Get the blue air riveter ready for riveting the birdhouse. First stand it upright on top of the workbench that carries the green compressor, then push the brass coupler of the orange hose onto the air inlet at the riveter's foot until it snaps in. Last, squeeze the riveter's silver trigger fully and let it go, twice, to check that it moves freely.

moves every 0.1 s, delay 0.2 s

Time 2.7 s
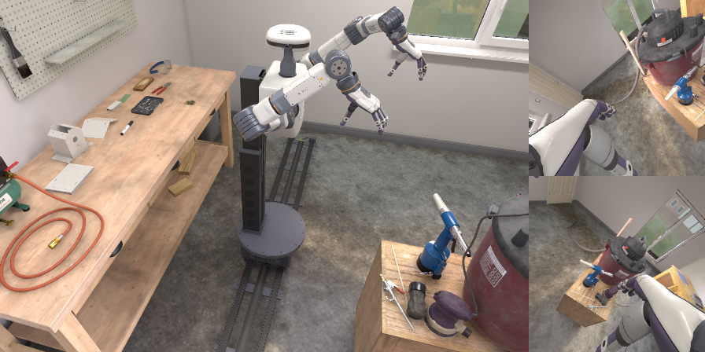C541 R580647481500600500597500476096t515488623i521606624m504606625r487607622l472604602e492649487 L642646570500600500403500524096t515512623i521394624m504394625r487393622l472396602e608631652

B500486509
B500469519
L500500496 B499454528
B498445533
B498444534
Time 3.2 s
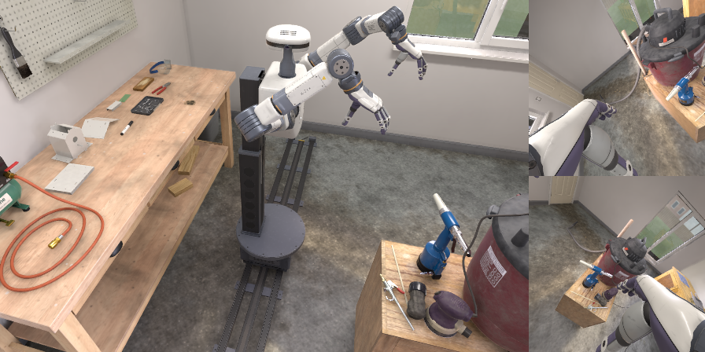C541 R583646478500600499598500479096t515488623i521606624m504606625r487607622l472604602e495649476 L642646569500600499402500520096t515512623i521394624m504394625r487393622l472396602e604631646

B497449531
B496463523
B497480513
hold
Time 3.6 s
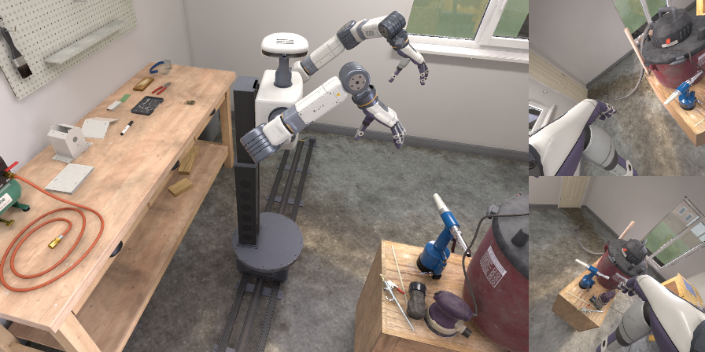C541 R589647458500600501599500489096t515488623i521606624m504606625r487607622l472604602e502649454 L640646555500600500401500511096t515512623i521394624m504394625r487393622l472396602e595631634

hold
hold
hold
hold
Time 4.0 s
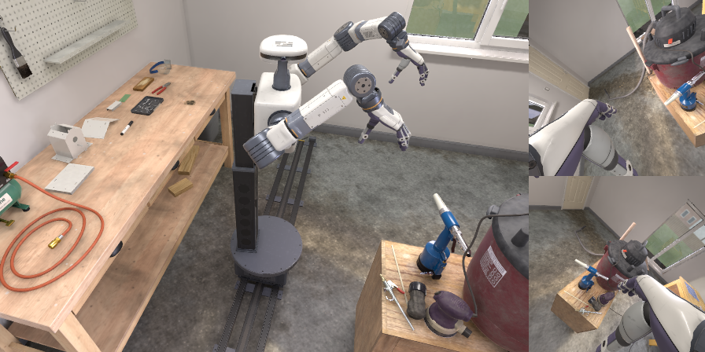C541 R590646460500600500599500490096t515488623i521606624m504606625r487607622l472604602e502649453 L640646557500600499400500510096t515512623i521394624m504394625r487393622l472396602e594631633

hold
hold
hold
hold
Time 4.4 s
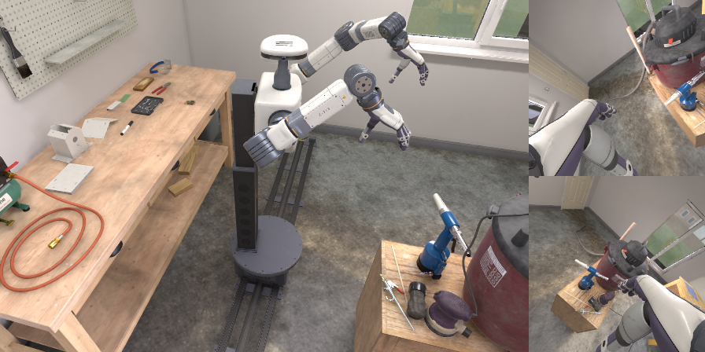C541 R590647459500600500599500490096t515488623i521606624m504606625r487607622l472604602e502649453 L639646556500600500401500510096t515512623i521394624m504394625r487393622l472396602e594631633

hold
hold
R500501498
R502505495501501499500
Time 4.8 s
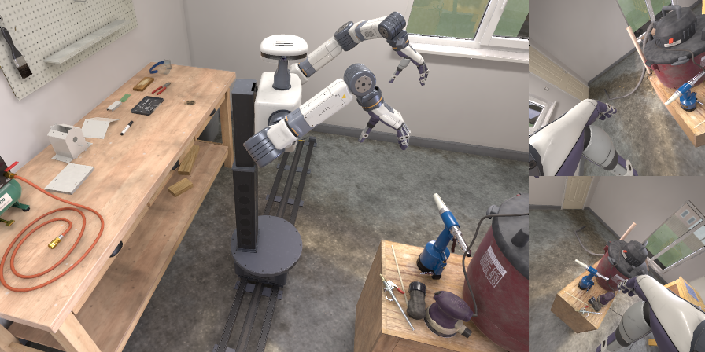C541 R590647459500600500599500490096t515488623i521606624m504606625r487607622l472604602e502649453 L640646557500600500400500510096t515512623i521394624m504394625r487393622l472396602e594631633

R506512488502501498500
R511522480504502497500
R517532473505503496500
R523541471506503496500e508536485
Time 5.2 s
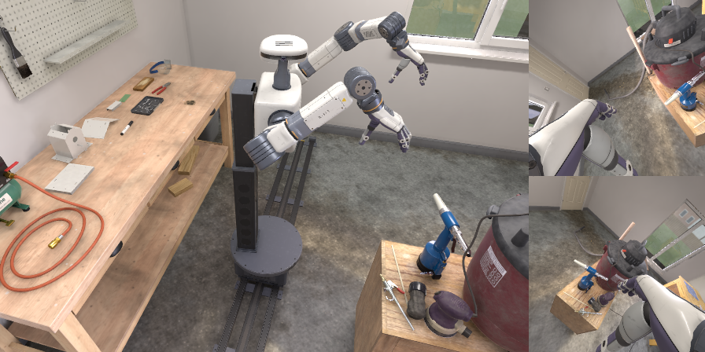C541 R591649456502600502599498489096t515488623i521606624m504606625r487607622l472604602e503654450 L639646557500600500400500510096t515512623i521394624m504394625r487393622l472396602e594631633

R528550472506502495500e511542485
R534558477506501495500
R541564485506500495500
R547565495505499495500
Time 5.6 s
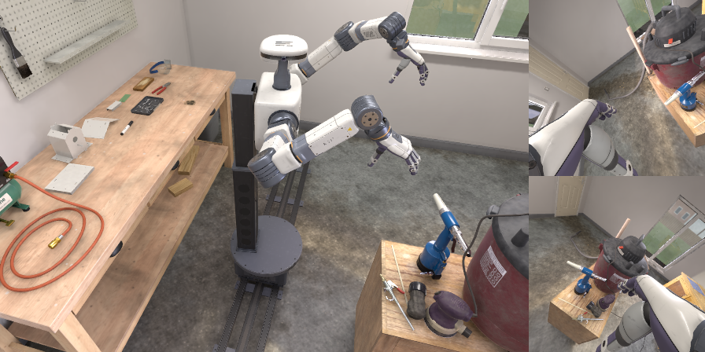C541 R603670445509599511599493485096t515488623i521606624m504606625r487607622l472604602e508671444 L639646557500600500400500510096t515512623i521394624m504394625r487393622l472396602e594631633

R552566506504497495500e533555493
R553561518503495495500e536552499
R553554528502493494500e538546503
R550548536501493494500e536540506
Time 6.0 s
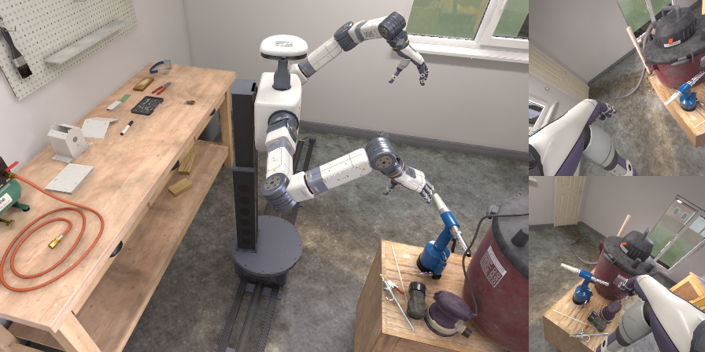C541 R620692445514597517598488487096t515488623i521606624m504606625r487607622l472604602e520692442 L640646556500600500401500510096t515512623i521394624m504394625r487393622l472396602e594630633

R545539539500493495500e533533508
R538530538500493495500
R529521533500494496500
R520515526500496496500
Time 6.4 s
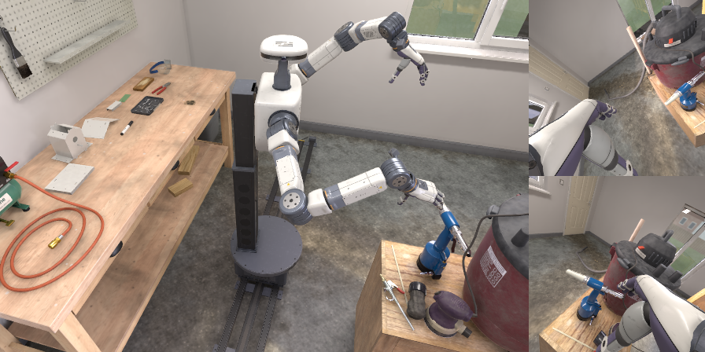C541 R641711461519596521598481497096t515488623i521606624m504606625r487607622l472604602e534706445 L640646557500600500400500510096t515512623i521394624m504394625r487393622l472396602e594631633

R511507515500498498500
R505503506500499499500
hold
hold
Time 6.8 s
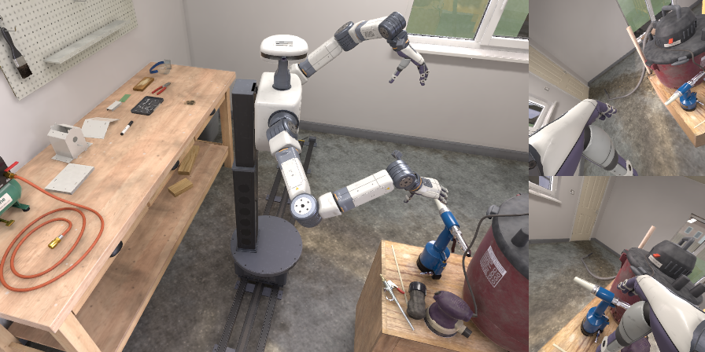C541 R646715468521595521597478501096t515488623i521606624m504606625r487607622l472604602e539711447 L640646557500600500400500510096t515512623i521394624m504394625r487393622l472396602e594631633

R501501500t500501500i500499500m500499500r500499500l500499500
R508506500t500512501i500488501m500488500r500488500l500491505
R517511500t500511501i500487501l500492504
R526517500t500513501i500487501m500488500r500489500
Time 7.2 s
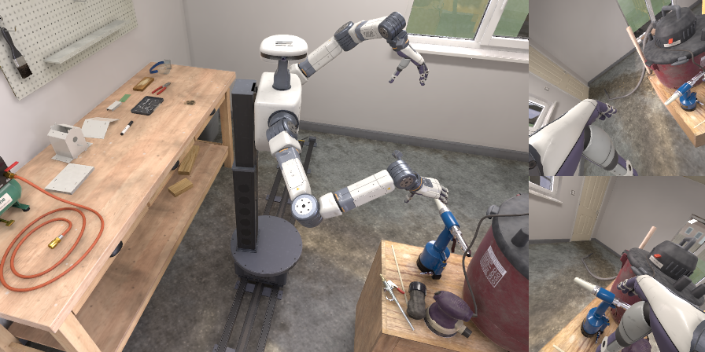C541 R647716468522595521597478501096t515491624i521602625m504603625r488603622l472602603e540711447 L639646557500600500400500510096t515512623i521394624m504394625r487393622l472396602e594631633

R531520500t500506500i500495500m500495500l501496502
R533522501t500505500i500497500m500495500r500495500l500497501
R533521501t500504500m500499500
R532521500499500499500t500510500i500495500m500497500
